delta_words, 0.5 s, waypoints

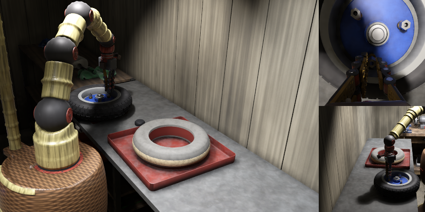R -264 722 1782, 0 100 0, -81 0 58, 16. Base. Camera 849, 1 42 91, 100 -3 0

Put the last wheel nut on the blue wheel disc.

R down 13 close 16
